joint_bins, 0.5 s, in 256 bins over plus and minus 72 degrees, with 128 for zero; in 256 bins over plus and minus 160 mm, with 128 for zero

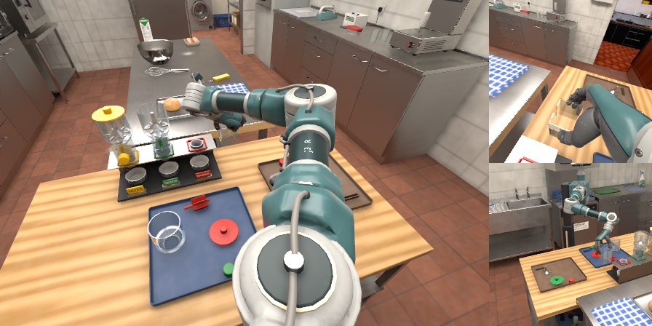R joints 83 89 -94 78 -132 90 -34, 365 -738 213, 27 -37 -89, -81 -59 0, 55, tips 15 10 124, 24 80 125, 7 80 125, -10 43 56, -22 42 51. Torso joints 765. Base. Head -71 42. Camera 78 -86 673, 24 -70 -67, -95 -32 0

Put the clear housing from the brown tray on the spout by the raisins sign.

138 104 119 109 131 131 129 106 128 128 128 128 128 128 128 128 128 128 128 128 128 128 128 128 128 128 128 128 128
